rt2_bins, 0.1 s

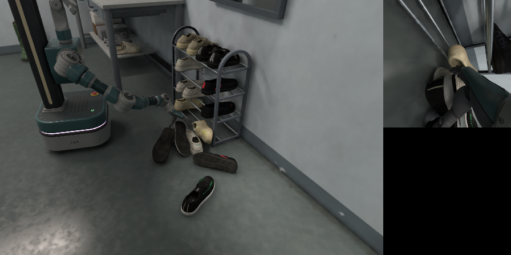R 653 -173 65, -8 -51 -86, 100 -8 -5, 96, tips 13 -27 114, 21 120 116, 4 120 117, -13 121 114, -30 117 93. Base. Camera 362 -1561 1057, 21 80 -57, 97 -25 2

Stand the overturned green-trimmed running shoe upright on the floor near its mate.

0 128 128 128 128 128 128 0 128 136 131 128 122 129 128 124 128 127 126 128 127 127 129 128 128 128
